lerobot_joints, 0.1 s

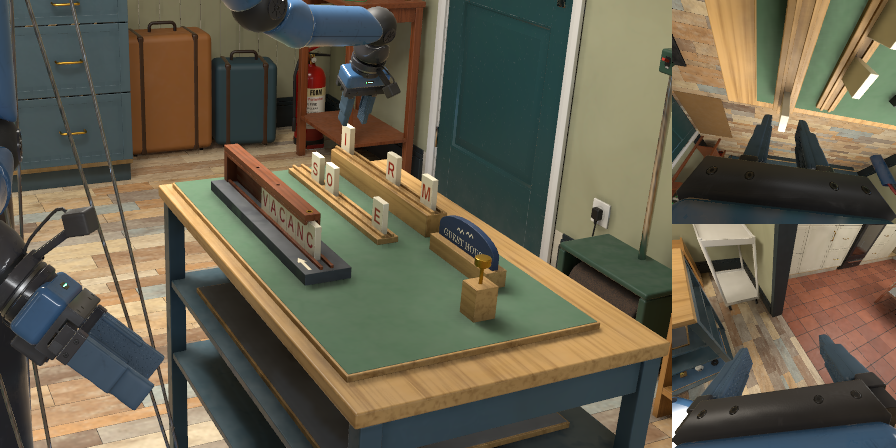R joints 60 -11 111 50 -80 91, 402 -439 223, 80 12 -58, 34 -90 28, 94. L joints 63 35 48 -22 -76 73, 277 769 141, -25 29 -92, -74 -67 0, 34. Torso joints 811. Base. Camera 793 -1176 720, -25 89 -38, 96 29 4
{"right_j1.pos": 60.3, "right_j2.pos": -10.6, "right_j3.pos": 111.1, "right_j4.pos": 50.4, "right_j5.pos": -79.7, "right_j6.pos": 91.1, "right_grip.pos": 100, "left_j1.pos": 62.7, "left_j2.pos": 35.5, "left_j3.pos": 47.9, "left_j4.pos": -21.6, "left_j5.pos": -75.9, "left_j6.pos": 73.4, "left_grip.pos": 36, "t1.pos": 811.5, "forward.pos": 0.0, "left.pos": 0.0, "turn_left.pos": 0.0}

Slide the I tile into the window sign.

{"right_j1.pos": 60.2, "right_j2.pos": -10.6, "right_j3.pos": 111.1, "right_j4.pos": 50.4, "right_j5.pos": -79.7, "right_j6.pos": 91.1, "right_grip.pos": 100, "left_j1.pos": 62.6, "left_j2.pos": 37.2, "left_j3.pos": 41.3, "left_j4.pos": -22.4, "left_j5.pos": -71.4, "left_j6.pos": 75.4, "left_grip.pos": 28, "t1.pos": 811.5, "forward.pos": 0.1, "left.pos": -0.1, "turn_left.pos": 0.0}
